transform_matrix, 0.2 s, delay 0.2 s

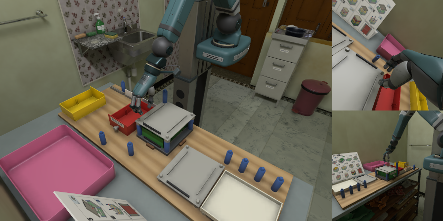R 15 -557 1003, 0 1 -100, -11 -99 -1, 33, tips 15 22 124, 24 71 125, 7 71 125. Base. Camera 458 -989 1486, -48 62 -63, 78 62 2
matrix: 0.994 -0.108 0.001 0.015 -0.108 -0.994 0.007 -0.557 0.000 -0.007 -1.000 1.003; gripper: 0.033; thumb: 0.015 0.022 0.124; index: 0.024 0.071 0.125; middle: 0.007 0.071 0.125
base: 0.000 0.000 0.000

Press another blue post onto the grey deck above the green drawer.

matrix: 0.996 -0.084 -0.002 0.021 -0.084 -0.996 -0.005 -0.645 -0.001 0.005 -1.000 0.969; gripper: 0.034
